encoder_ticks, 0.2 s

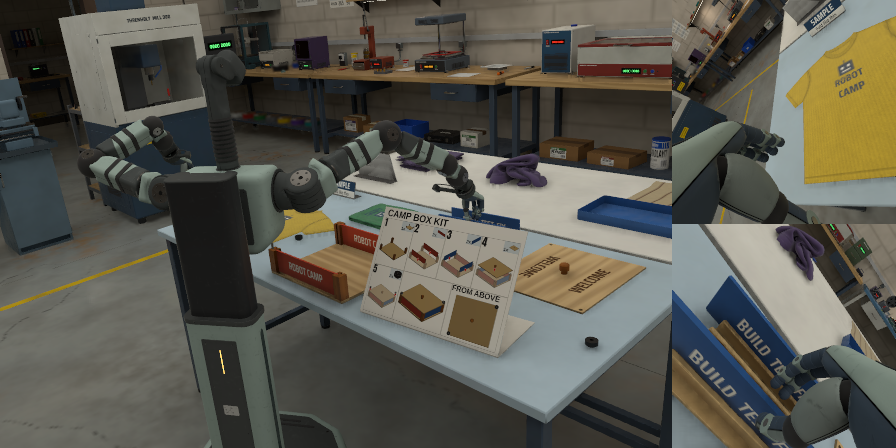R joints 121 36 -35 66 -23 -10 -2, 522 -621 890, 0 0 -100, 88 -47 0, 25, tips 12 21 104, 20 58 105, 5 57 105, -8 34 55. L joints 166 76 44 123 81 -2 -44, 423 365 1061, -1 0 -100, -100 -5 1, 81, tips 13 10 103, 18 -89 104, 3 -89 105, -11 -90 102. Torso joints 706. Base. Camera -1426 -788 1613, 89 30 -34, 28 -96 -10
3424,2463,1645,2798,1783,1934,2024,25,12,21,104,20,58,105,5,57,105,-8,34,55,3937,2915,2550,3446,2965,2024,1542,81,13,10,103,18,-89,104,3,-89,105,-11,-90,102,706,0,0,2048

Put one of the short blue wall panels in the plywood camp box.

3395,2470,1662,2790,1786,1951,2026,25,12,21,104,20,58,105,5,58,105,-8,34,55,3938,2916,2550,3447,2965,2024,1542,81,13,10,103,18,-89,104,3,-89,105,-11,-90,102,706,0,0,2048
